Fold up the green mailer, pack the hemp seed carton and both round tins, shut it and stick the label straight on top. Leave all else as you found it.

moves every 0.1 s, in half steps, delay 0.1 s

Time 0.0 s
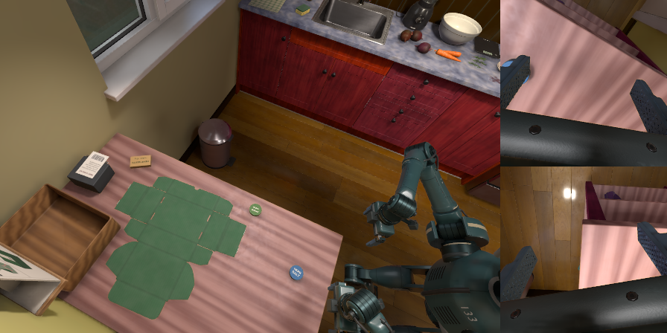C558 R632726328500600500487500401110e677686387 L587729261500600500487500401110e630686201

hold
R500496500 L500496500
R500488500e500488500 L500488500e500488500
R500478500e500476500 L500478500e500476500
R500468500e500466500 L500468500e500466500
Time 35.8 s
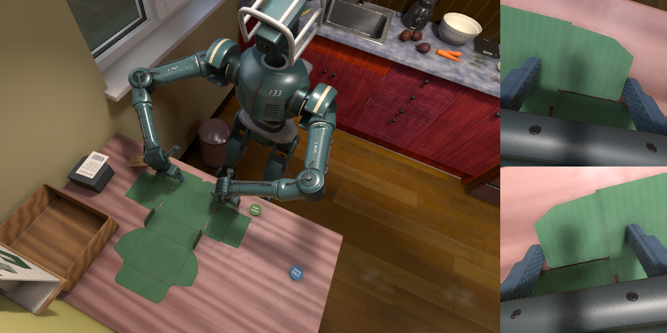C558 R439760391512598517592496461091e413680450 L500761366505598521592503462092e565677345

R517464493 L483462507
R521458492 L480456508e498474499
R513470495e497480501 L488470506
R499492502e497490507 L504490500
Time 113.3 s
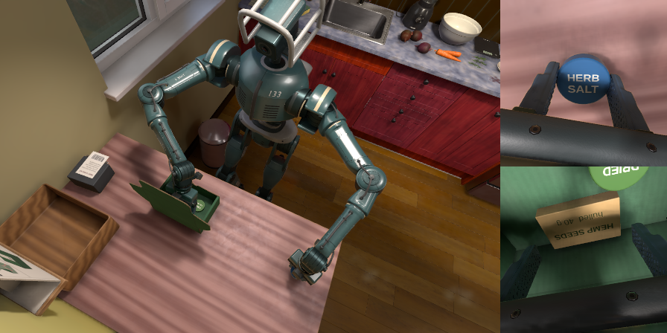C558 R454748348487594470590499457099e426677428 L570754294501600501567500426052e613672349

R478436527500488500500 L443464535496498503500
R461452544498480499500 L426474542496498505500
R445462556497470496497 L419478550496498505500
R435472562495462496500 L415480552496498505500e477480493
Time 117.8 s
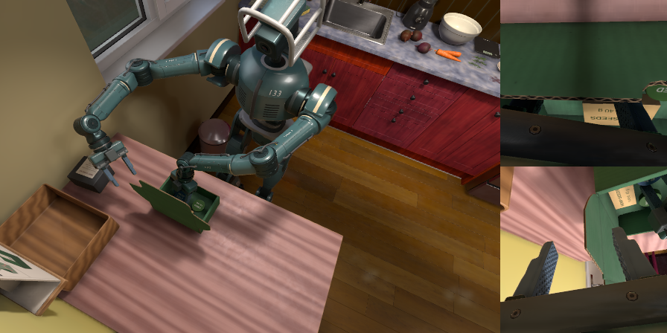C558 R410713360545575451564511576060e410676458 L451761366481595477575500434063e528677365

L500472500
L500450500
L501434498
L501422498e511450492
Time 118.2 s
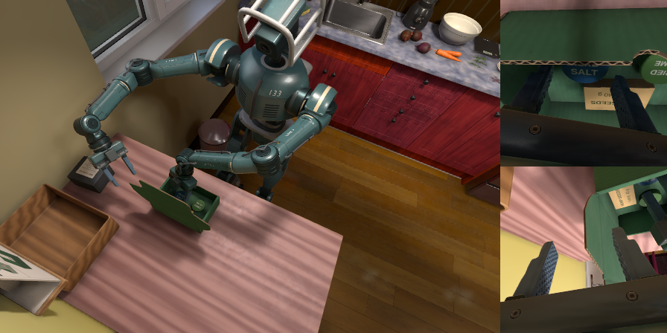C558 R410713360545575451564511576060e410676458 L451752366481595477575500434063e529674364

L509422495501504498500e516446490
L527432484502512496500
L548446474502520496500
L566458463504526497500
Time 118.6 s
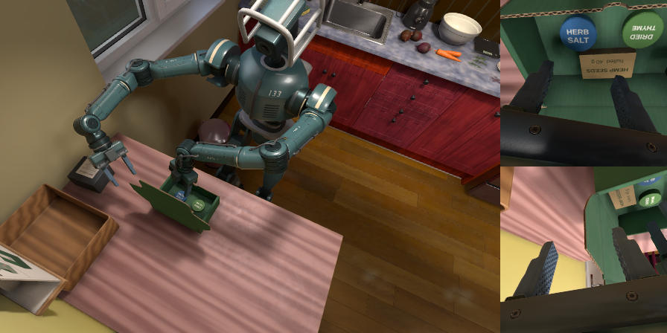C558 R410713361545575451564511576060e410676458 L455736364480596479571499430063e534663360

L579468456502530496500
L582472453501534498500e596476457
L581472450501534498500
L579474447501534498500
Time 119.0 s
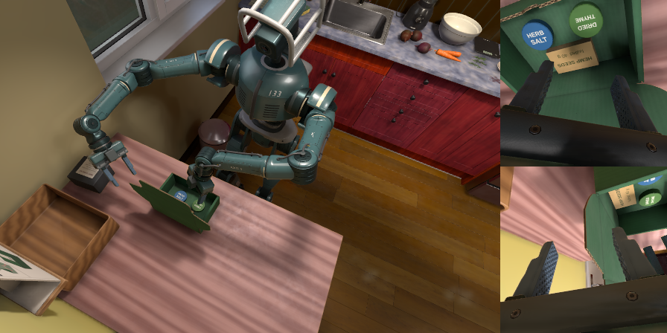C558 R410713360545575451564511576060e410676458 L473729354477596486552499415063e553657350

L576474443500536500500
L570472438498538504500
L561468434496542505497e586502492
L540468430495548506500e563504497
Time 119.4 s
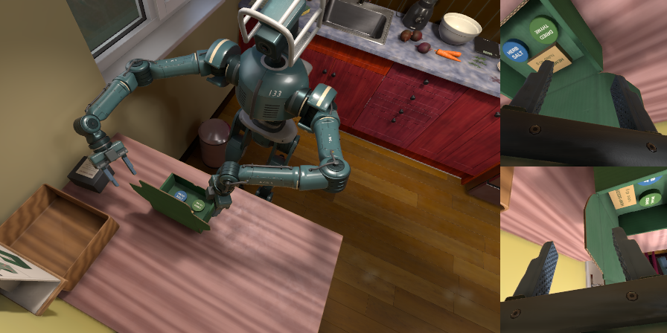C558 R410713360545575451564511576060e410676458 L489722341472596492526500403062e576657344

L518468426491550509500
L498472430490546511500
L485478444491540509500
L481484462492528507500
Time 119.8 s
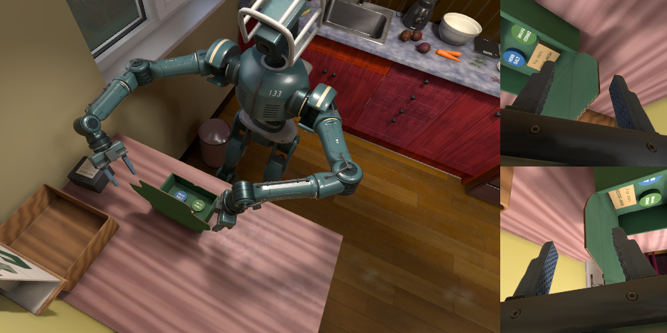C558 R410713360545575451564512576060e410676458 L492716326463593498491495401060e585660344

L482492478493518505500
L489496490
hold
L500500500
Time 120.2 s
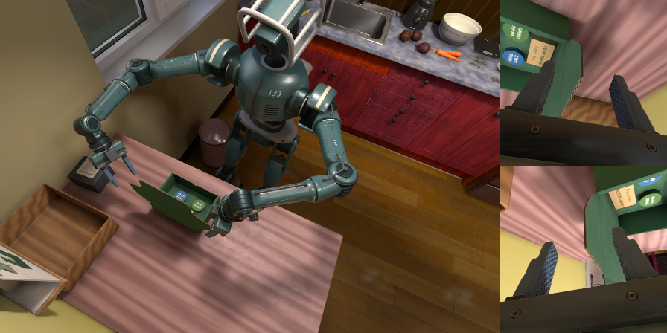C558 R410713360545575451564511576060e410676458 L489714321460592500479491403060e582661343

hold
R501502498500500500496 L500500500500500500496
R504506497 L497506501
R509514495503500499489 L494516504503500499488
R516526490505500498500 L488532506505500498500
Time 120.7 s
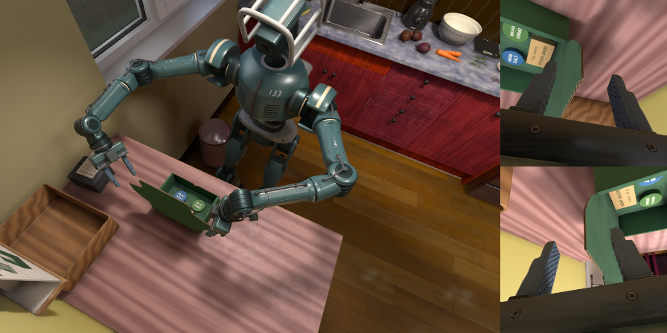C558 R410714360545575452564511576052e410676458 L489715322461592500479491403052e582662343

R521534484505500498487 L486540507505500498487
R522532486505500498500 L488538507505500498500e480510499
R519526493505500498484 L491530509504500497483
R513514502504500497500 L496516509504500497500
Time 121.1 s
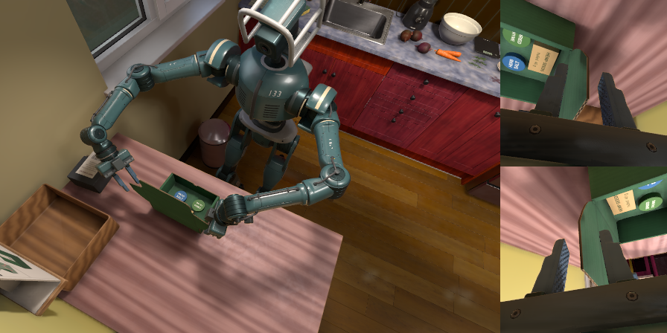C558 R415721357546576455564507577030e411679455 L486723323462593504479495402030e578665343

R508504506504500497484e499496502 L501506512504500497484
R507500508e497492510 L503500512503500499500
R507498508501500498487 L504500511503500499487
R505500507503500499500 L503500508
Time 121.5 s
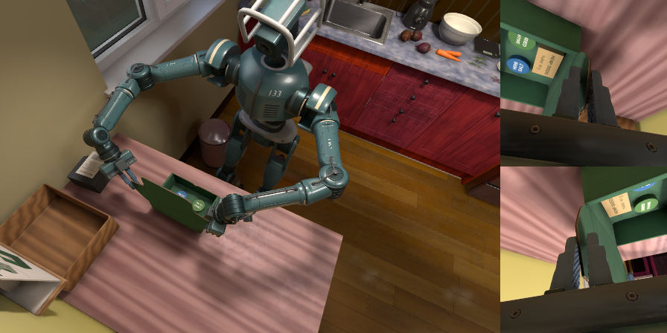C558 R417722358547577456564504577006e411679455 L486724326463593506479498402007e577665343

R502500505 L502500505
hold
R501500503500504500500 L500500504501496498500
R509500504500522500500 L499500511500476500500
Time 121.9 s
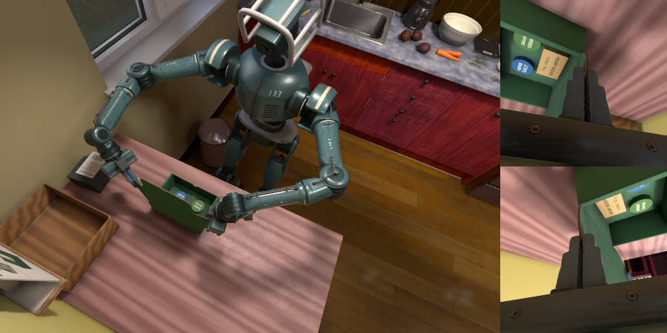C558 R418722359548577457564503577002e411679456 L486724327464593506479498402002e578665343

R518500509499544502500 L497502521499456502500
R524502514497558501500 L495502529499444502500
R530504516497562501500e488474563 L492502531498436504500
R529504514497560501500 L492502531498438504500e484468506
